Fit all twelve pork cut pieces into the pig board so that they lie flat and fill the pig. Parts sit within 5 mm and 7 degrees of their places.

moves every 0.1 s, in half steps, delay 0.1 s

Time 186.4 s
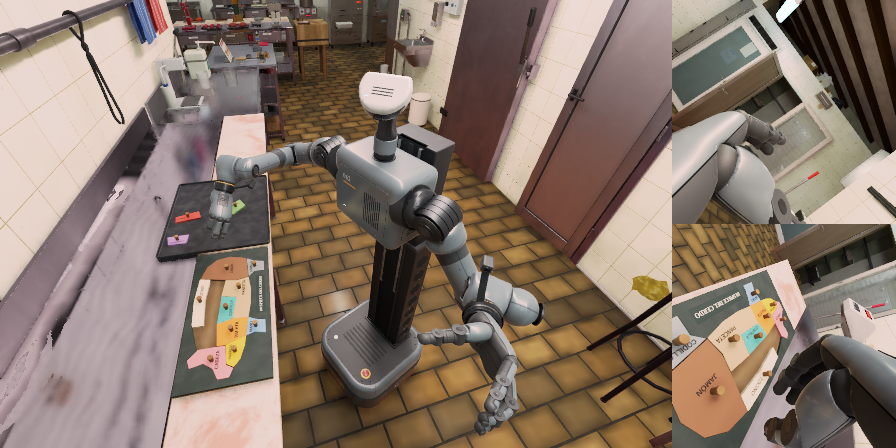C541 R398674446455588485525496403025t517526624i525567625m506567625r487540567e458659546 L541606299412483456454513588096t517513622i529394623m506393625r482393621e600690387

R479514616499478497500
R480518615498476499500
R480522615500476500500
R480524615501476498500
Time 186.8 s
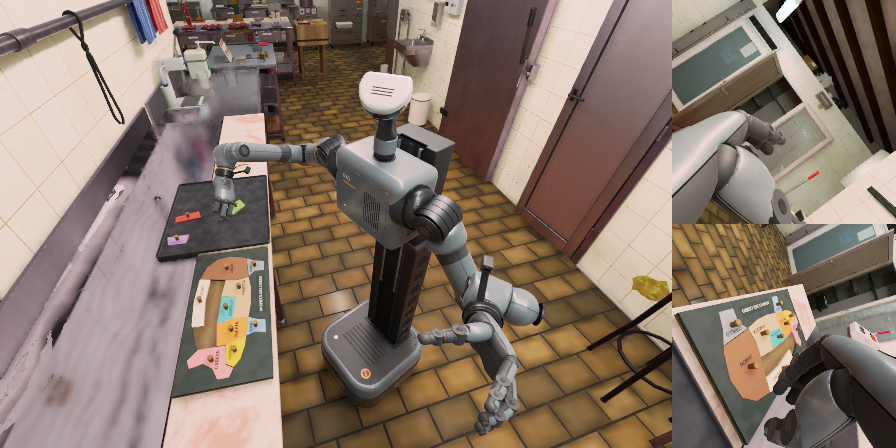C541 R395676470459588476542495409025t517526624i525567625m506567625r487540567e469662551 L541606299412483456454513588096t517513622i529394623m506393625r482393621e600690387

R480526615499478497500
R480530615498478499500
R481532613500476500500
R481534611501476498500
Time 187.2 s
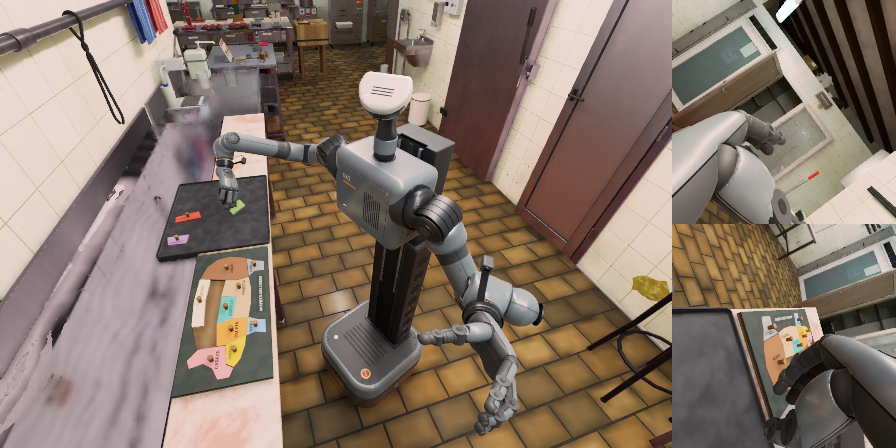C541 R391681494463587468557494418025t517526624i525567625m506567625r487540567e472663552 L541606299412483456454513588096t517513622i529394623m506393625r482393621e600690387

R482536609499478497500e481466510
R483540600499480497500e481452514
R488542587501482498500e478444515
R491540566500486500500e479454509
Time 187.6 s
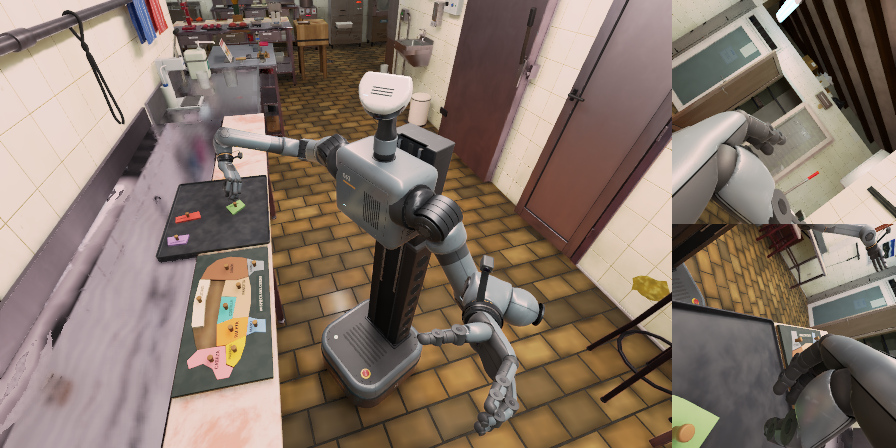C541 R387689516470587461570493429025t517526624i525567625m506567625r487540567e469657553 L541606299412483456454513588096t517513622i529394623m506393625r482393621e600690387

R493538549500492500500e482466504
R496532528500496500500e487484499
R498526512
hold
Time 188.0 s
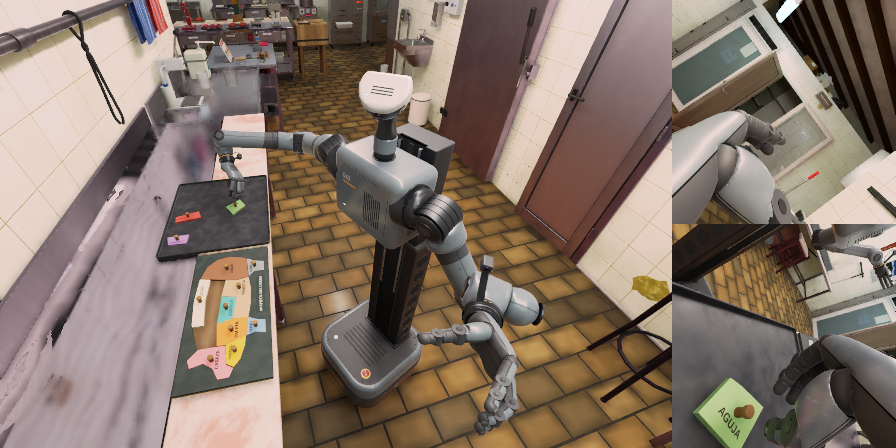C541 R386697527473587459575493435025t517526624i525567625m506567625r487540567e465650554 L541606299412483456454513588096t517513622i529394623m506393625r482393621e600689387

R500504500
hold
hold
R500510500
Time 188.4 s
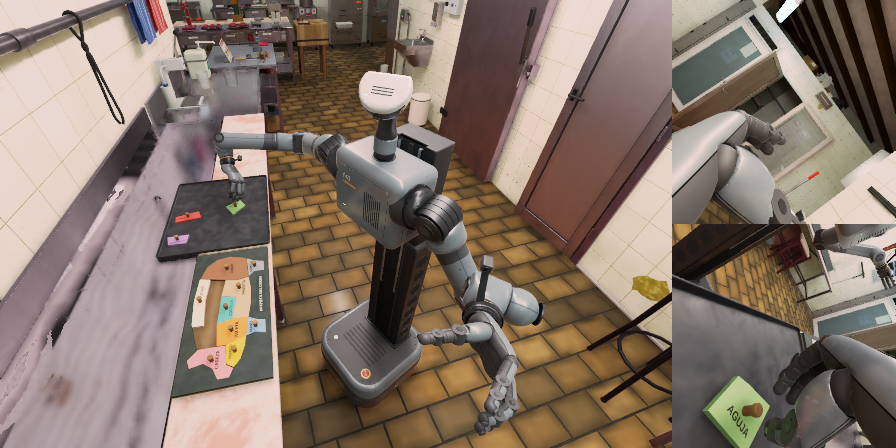C541 R386699527473587459575493435025t517526624i525567625m506567625r487540567e465650554 L541606299412483456454513588096t517513622i529394623m506393625r482393621e600689387

R499520502t500501500i500499500m500499500
R499530502
R500532500t500503500i500497500m500497500
R500526500t500505500i499494500m500495500
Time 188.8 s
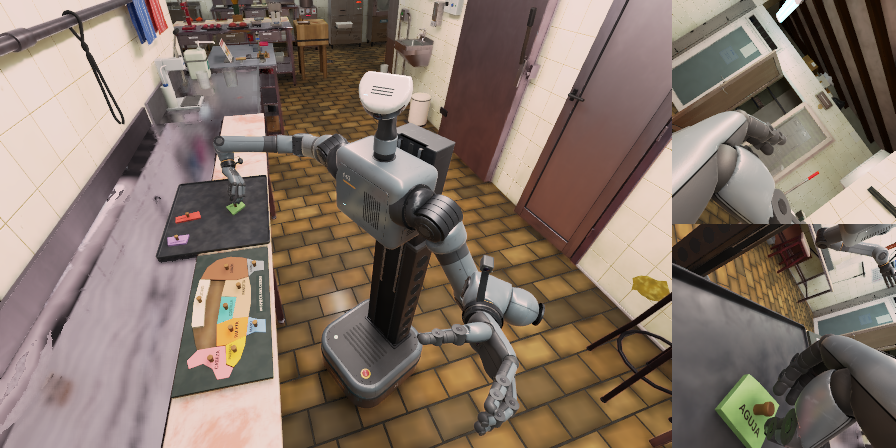C541 R386704527473587459575493435023t517527624i525566625m506566625r487540567e464652553 L541606299412483456454513588096t517513622i529394623m506393625r482393621e600689387

R500518500t500505500m500494500
R500510500t500504500i499494500m500494500
Rt500504500i499494500m500494500
Rt500504500i499494500m500494500
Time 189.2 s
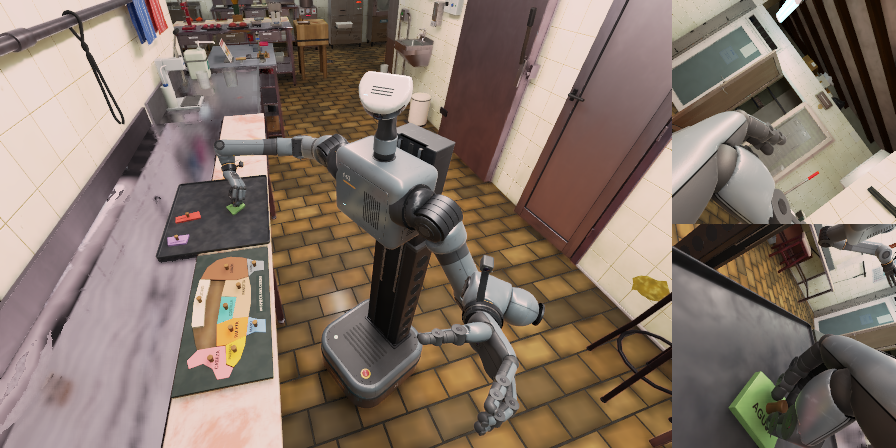C541 R386707527473587459575493435011t517532624i525560625m506559625r487540567e464654552 L541606299412483456454513588096t517513622i529394623m506393625r482393621e600689387

Rt500499500i500498500m500497500
Rt500505498i500497498m500498498
Rt501510497i500496498m500497498r500500497
Rt501514496i500494498m500496497
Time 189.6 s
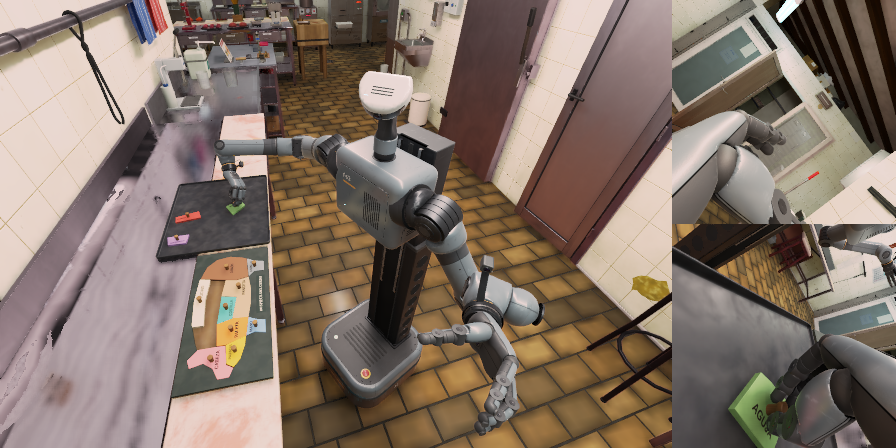C541 R386707527473587459575493435008t517532624i524557625m506557625r487540567e464654552 L541606299412483456454513588096t517513622i529394623m506393625r482393621e600689387

Rr500500497
R502496501i499493498m500494498r500500497
R502486501r500500497
R501470498r500500497
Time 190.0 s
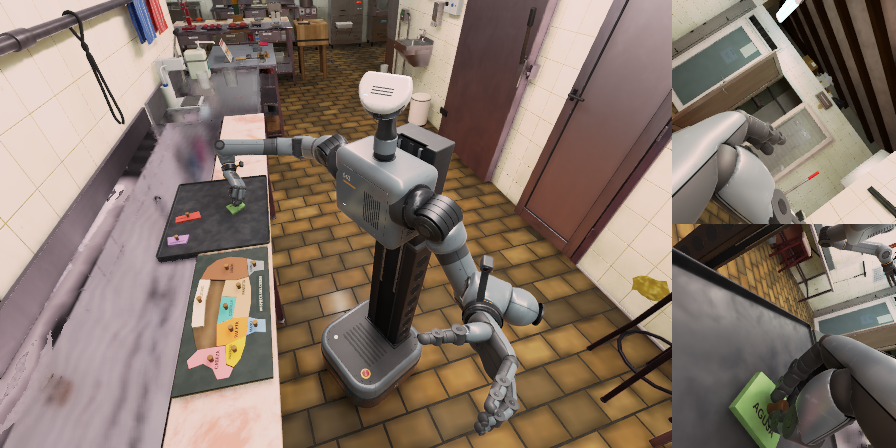C541 R386706527473587459575493435006t517534623i524557625m506557625r487540562e464654552 L541606299412483456454513588096t517513622i529394623m506393625r482393621e600689387

R500452496
R501440489500502500500m500495497r500501497
R505444462500514500500e523480520
R509454431500526500500e538492521
